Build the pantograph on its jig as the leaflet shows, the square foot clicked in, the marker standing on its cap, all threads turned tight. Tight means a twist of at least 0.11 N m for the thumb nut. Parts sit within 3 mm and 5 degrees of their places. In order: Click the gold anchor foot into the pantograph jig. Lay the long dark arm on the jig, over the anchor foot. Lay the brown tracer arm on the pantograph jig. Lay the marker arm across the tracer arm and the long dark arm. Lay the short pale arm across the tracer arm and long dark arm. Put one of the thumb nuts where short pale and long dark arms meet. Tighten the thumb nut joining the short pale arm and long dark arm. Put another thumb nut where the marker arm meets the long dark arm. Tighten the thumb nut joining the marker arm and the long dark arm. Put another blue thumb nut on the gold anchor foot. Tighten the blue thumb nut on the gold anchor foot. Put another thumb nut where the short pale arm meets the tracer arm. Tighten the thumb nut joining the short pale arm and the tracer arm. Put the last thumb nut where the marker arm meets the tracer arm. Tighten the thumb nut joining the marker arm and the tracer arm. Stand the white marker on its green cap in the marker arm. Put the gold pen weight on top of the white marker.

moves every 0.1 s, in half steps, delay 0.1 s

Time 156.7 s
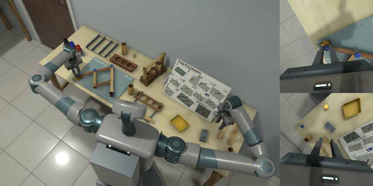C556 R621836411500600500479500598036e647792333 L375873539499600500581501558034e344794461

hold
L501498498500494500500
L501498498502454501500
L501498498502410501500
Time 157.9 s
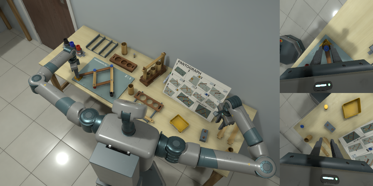C556 R621836411500600500479500598036e647791333 L375873539499600500452500588034e344795461

L501498498501348498500
L501496498503348500500
L500498497500348500500
L500498497500348500500e500498503
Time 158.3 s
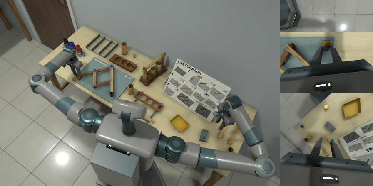C556 R621836411500600500479500598036e647791333 L375873539499600500403499523034e344794461

L500498497500346500500
L501498498501346498500
L501498498501346498500
L500498497501348498500
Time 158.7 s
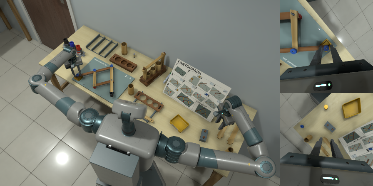C556 R621836411500600500479500598036e647792333 L375873539500600500417500444034e343794461

L500498497500348500500e500496503
L498498499500348500500
L500498500502354501500
L500498500502392501500
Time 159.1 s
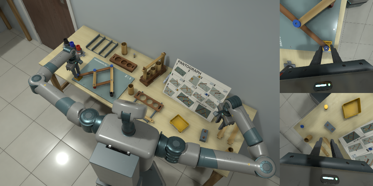C556 R621836411500600500479500598036e647792333 L375873539500600500486500401034e343794461

hold
L500498497
hold
hold
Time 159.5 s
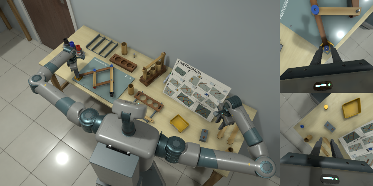C556 R621836411500600500479500598036e647792333 L375873539499600500522500403034e343794461

hold
L500498497501500498478
hold
hold
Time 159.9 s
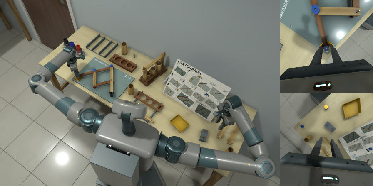C556 R621836411500600500479500598036e647792333 L375873539500600501523501403023e343794461

hold
L500498500500526500500
L500498500500570500500
L500498497499614502500
L500498497499642502500e503498505
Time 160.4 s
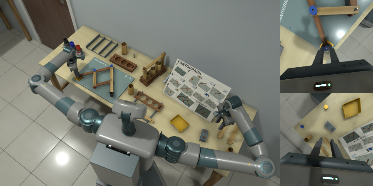C556 R621836411500600500479500598036e647792333 L375873539500600501503501400023e343794461

L500498497499652502500
L500498497497656500500
L498498499497656500500
L498498499499656502500
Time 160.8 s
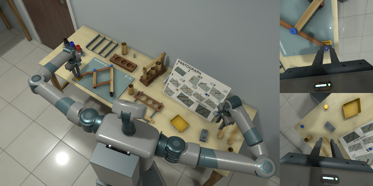C556 R621836411500600500479500598036e647791333 L375873539500600500430500429023e343794461

L498498499499656502500e503496508
L498498499499658502500
L498498499499658502500
L498498499500658503500
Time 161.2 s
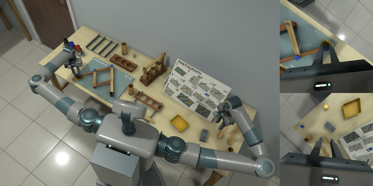C556 R621836411500600500479500598036e647791333 L375873539500600500400500506023e344794461

L498498499500656503500
L498498499500656503500
L498498499500656503500e502496504
L500498500502658501500
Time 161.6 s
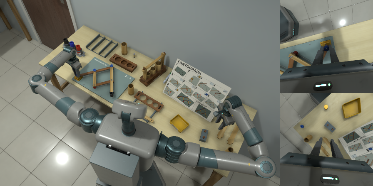C556 R621836411500600500479500598036e647791333 L375873539500600499439500579023e344795461

L500498500502658501500
L500498500500658500500
L500498500502656501500
L500498500500654500500
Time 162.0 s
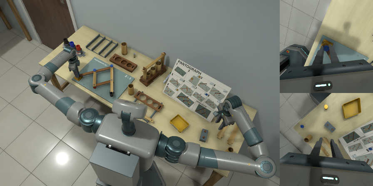C556 R621836411500600500479500598036e647791333 L375873539499600500520500598023e344794461

L498498499502650501500e497498500
L498498499500638500500
L498498499500624500500
L498498499500604500500
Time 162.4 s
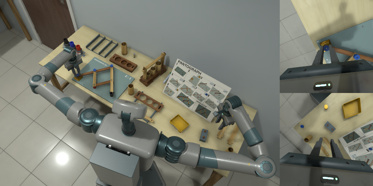C556 R621836411500600500479500598036e647792333 L375873539499600500584501554023e343794461

L500498500500588500500
L500498500500568500500
L500498500500550500500
L500498500500532500500
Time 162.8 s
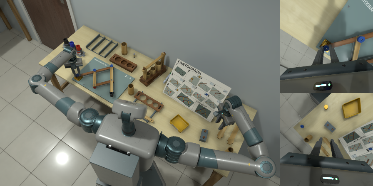C556 R621836411500600500479500598036e647792333 L375873539499600500599501510023e343795461

hold
hold
hold
hold
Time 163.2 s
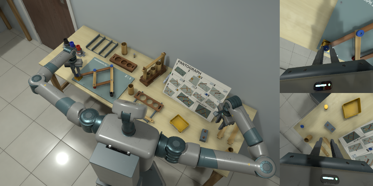C556 R621836411500600500479500598036e647792333 L375874539499600500600501500023e343795461

R529504515500472500508 L500498497500500500513
R559510533500444500500 L500494497
R592518550500416500500 L505472491
R608522559500400500500 L510446485
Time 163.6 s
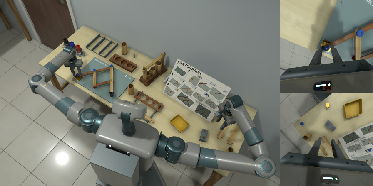C556 R626837414500600500463500593044e647793335 L375873539499600500600501500036e343794461

R617524564501392498500 L524426463
R619524564501388498500 L541422435
R621524565503388497500 L556424411
R622524566503388497500 L563426396
